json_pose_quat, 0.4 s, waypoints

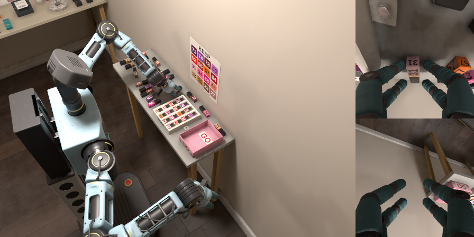R 373 -432 186, 41 22 -88, -48 88 0, 27, tips 19 -22 131, 19 21 131, -19 21 131, -19 -21 131. L 544 244 26, 51 20 -84, -38 93 0, 25, tips 19 20 131, 19 -21 131, -19 -21 131, -19 21 131. Base. Camera 123 -836 1228, 23 58 -78, 91 -42 -4
{"right": {"position": [0.373, -0.432, 0.186], "rotation": [0.234, -0.238, 0.941, 0.060], "gripper": 0.027, "thumb": [0.019, -0.022, 0.131], "index": [0.019, 0.021, 0.131], "middle": [-0.019, 0.021, 0.131], "ring": [-0.019, -0.021, 0.131]}, "left": {"position": [0.544, 0.244, 0.026], "rotation": [0.280, -0.184, 0.941, 0.054], "gripper": 0.025, "thumb": [0.019, 0.020, 0.131], "index": [0.019, -0.021, 0.131], "middle": [-0.019, -0.021, 0.131], "ring": [-0.019, 0.021, 0.131]}, "base": [0.000, 0.000, 0.000]}

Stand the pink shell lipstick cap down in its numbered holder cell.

{"left": {"position": [0.545, 0.244, 0.026], "rotation": [0.279, -0.182, 0.941, 0.056], "gripper": 0.015, "thumb": [0.019, 0.015, 0.131], "index": [0.019, -0.016, 0.131], "middle": [-0.019, -0.016, 0.131], "ring": [-0.019, 0.016, 0.131]}}
